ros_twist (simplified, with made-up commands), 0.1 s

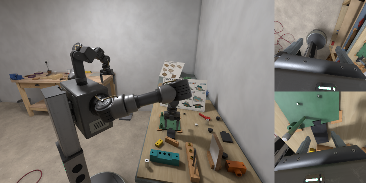R 501 -354 66, -9 -7 -99, 60 -80 0, 70. L 361 259 319, 0 0 -100, 57 -82 0, 110. Base. Camera -196 -835 691, 59 72 -37, 76 -65 -5

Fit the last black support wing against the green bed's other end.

right_twist: {linear: {x: 0.000, y: 0.000, z: 0.073}, angular: {x: 0.00, y: 0.00, z: 0.00}}
right_gripper: {position: 0.092}
left_twist: {linear: {x: 0.000, y: 0.000, z: 0.000}, angular: {x: 0.00, y: 0.00, z: 0.00}}
left_gripper: {position: 0.110}
cmd_vel: {linear: {x: 0.000, y: 0.000}, angular: {z: 0.00}}
